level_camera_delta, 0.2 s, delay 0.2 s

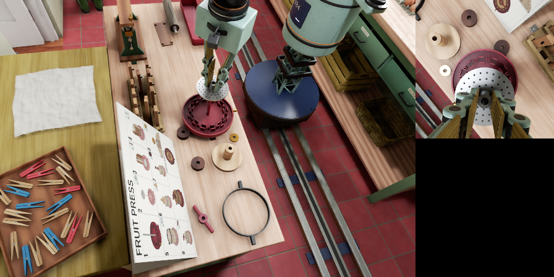R 83 604 543, 0 100 0, -86 0 51, 21. Camera 816, 9 87 49, 99 -11 0

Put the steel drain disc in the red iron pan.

R500512500500500500491
